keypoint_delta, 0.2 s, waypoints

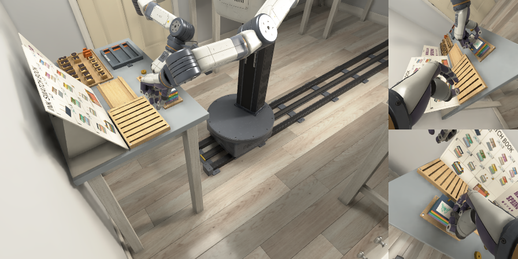R -153 618 833, -4 100 -3, -79 -5 -61, 7, tips 18 31 106, 18 62 108, 7 44 66, -10 41 59, -22 40 55. L -154 529 629, -31 95 -8, 53 11 -84, 13, tips 15 -33 125, 24 -60 125, 7 -61 126, -10 -40 66, -21 -39 60. Base. Camera 1467, -5 72 69, 100 6 0

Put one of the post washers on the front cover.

R500499499505500502498499497t500499501i500500500m500500500r500500500l501500500 L500500500502501496497500504t500500500r500500500l500500500 B500500500
